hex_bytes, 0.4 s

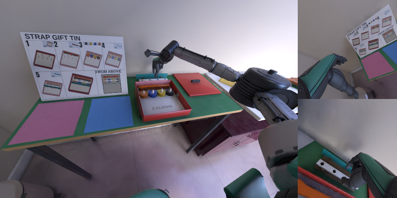R 70 325 593, -2 100 6, -23 -6 97, 18, tips 15 24 124, 16 70 125, 6 44 74, -10 40 66, -21 39 60. L -439 48 118, 0 100 0, 37 0 -93, 96, tips 15 12 123, 21 -106 124, 4 -106 125, -13 -107 122, -28 -104 102. Base. Head -22 30. Camera 397, 6 69 73, 100 -9 0

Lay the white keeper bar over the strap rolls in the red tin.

80980482F7F9803813D0A80080080080080080080080080080E7FF7FF800800800800800800800800800000800800800800800800800800800800800800800800800800800800800800
